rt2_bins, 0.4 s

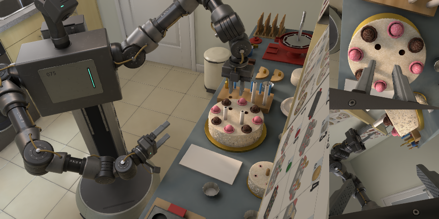R 364 321 961, -48 86 18, -36 0 -93, 110. L 303 629 1028, 0 0 -100, 65 76 0, 30. Base. Camera 1135 226 1758, -74 10 -66, 22 97 -10

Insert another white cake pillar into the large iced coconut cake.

0 128 128 128 128 128 128 0 90 188 124 128 128 128 185 128 128 128
